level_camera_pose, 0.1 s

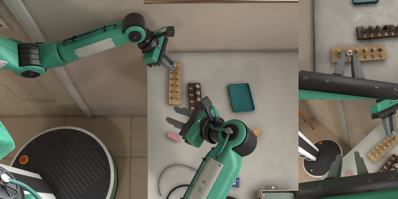R 73 711 242, -63 61 48, 60 -1 80, 30. L 77 806 468, 59 79 -16, -26 0 -96, 15. Camera 870, 0 92 38, 100 0 0
R518678311437561548560499580030 L519702367559579484474500404015

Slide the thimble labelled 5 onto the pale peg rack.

L520702367559579484474500404010
